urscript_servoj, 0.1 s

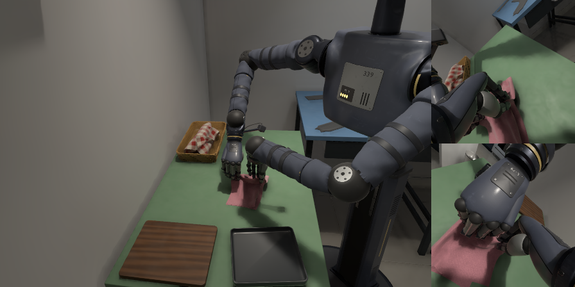R joints 31 78 -74 119 62 -23 -7, 367 -269 56, 1 1 -100, 63 77 2, 0, tips 15 39 126, 21 52 126, 4 49 127, -13 47 122, -27 49 110. L joints 53 -6 -90 77 82 -61 -54, 295 -210 58, -1 -1 -100, 63 77 -2, 0, tips 15 -33 124, 22 -48 125, 4 -49 125, -13 -47 121, -28 -49 109. Torso joints 801. Camera 858 523 711, -40 -78 -48, -88 48 -5
servoj([0.5450, 1.3700, -1.2855, 2.0756, 1.0829, -0.3953, -0.1224]) # right
rq_move(255) # right
set_thumb([0.015, 0.039, 0.126]) # right
set_index([0.021, 0.052, 0.126]) # right
set_middle([0.004, 0.049, 0.127]) # right
set_ring([-0.013, 0.047, 0.122]) # right
set_little([-0.027, 0.049, 0.110]) # right
servoj([0.9173, -0.1066, -1.5645, 1.3492, 1.4373, -1.0604, -0.9350]) # left
rq_move(254) # left
set_thumb([0.015, -0.033, 0.124]) # left
set_index([0.022, -0.048, 0.125]) # left
set_middle([0.004, -0.049, 0.125]) # left
set_ring([-0.013, -0.047, 0.121]) # left
set_little([-0.028, -0.049, 0.109]) # left
set_torso([0.801])

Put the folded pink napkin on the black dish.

set_thumb([0.016, 0.054, 0.121]) # right
set_index([0.020, 0.043, 0.123]) # right
set_middle([0.005, 0.043, 0.124]) # right
set_ring([-0.013, 0.048, 0.122]) # right
servoj([0.9164, -0.1067, -1.5646, 1.3483, 1.4380, -1.0610, -0.9356]) # left
rq_move(255) # left
set_thumb([0.016, -0.043, 0.121]) # left
set_index([0.021, -0.041, 0.122]) # left
set_middle([0.005, -0.045, 0.124]) # left
